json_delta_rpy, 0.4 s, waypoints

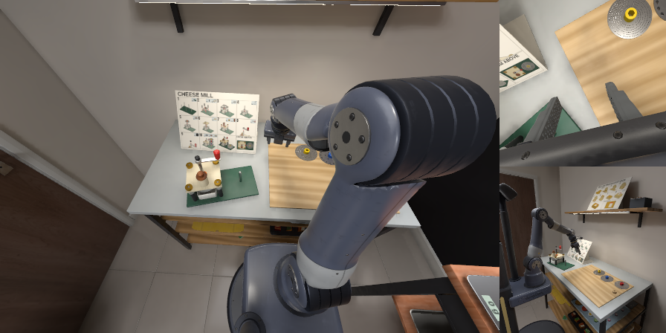R 524 53 201, 36 -7 -93, -21 -98 -1, 64. Base. Camera 16 156 680, 62 2 -78, 3 -100 0

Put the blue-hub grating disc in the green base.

{"arm": {"position": {"x": 42.8, "y": -127.5, "z": -53.5}, "rotation": {"roll": -0.3, "pitch": -0.2, "yaw": -18.1}}, "base": {"forward": 0.0, "left": 0.1, "turn_left": 0.0}}
